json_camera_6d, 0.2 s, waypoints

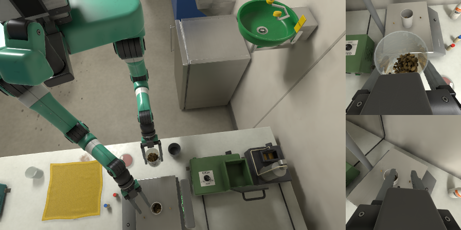R -133 428 923, 43 84 32, -82 51 -24, 37. L -98 236 1039, 13 92 37, -98 17 -7, 71. Base. Camera 1273, 0 -43 -90
{"right": {"position": [-0.133, 0.428, 0.923], "rotation": [0.366, 0.159, -0.917, -0.825, 0.512, -0.240], "gripper": 0.037}, "left": {"position": [-0.098, 0.236, 1.039], "rotation": [0.130, 0.349, -0.928, -0.983, 0.168, -0.075], "gripper": 0.071}, "base": [0.000, 0.000, 0.000]}

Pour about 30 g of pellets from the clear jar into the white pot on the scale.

{"right": {"position": [-0.150, 0.455, 0.942], "rotation": [0.268, 0.213, -0.940, -0.914, 0.365, -0.177], "gripper": 0.027}, "left": {"position": [-0.098, 0.236, 1.039], "rotation": [0.130, 0.349, -0.928, -0.983, 0.168, -0.075], "gripper": 0.066}, "base": [0.000, 0.000, 0.000]}
